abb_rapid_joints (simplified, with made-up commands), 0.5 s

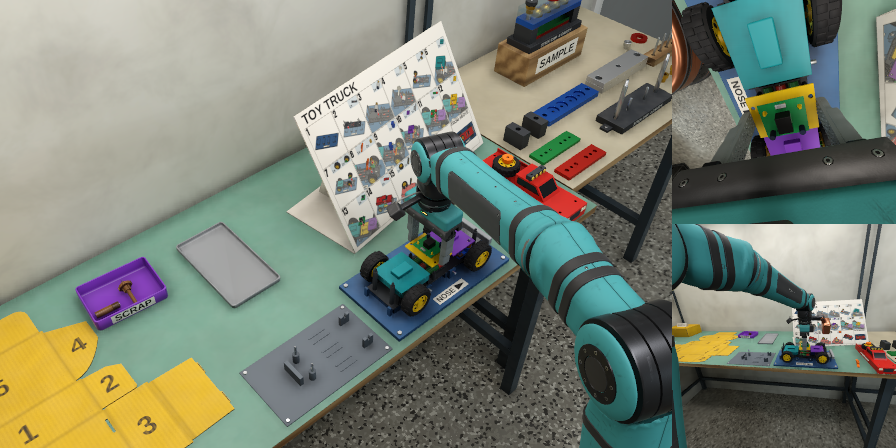R joints 10 6 101 0 73 68, 695 -114 85, 0 0 -100, 98 21 0, 75. Camera -89 504 1098, 64 -33 -70, -47 -88 -1
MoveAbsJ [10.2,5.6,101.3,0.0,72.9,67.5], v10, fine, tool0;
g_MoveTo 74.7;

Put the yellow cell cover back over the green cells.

MoveAbsJ [10.3,5.9,102.3,0.0,71.6,67.9], v20, fine, tool0;
g_MoveTo 63.7;
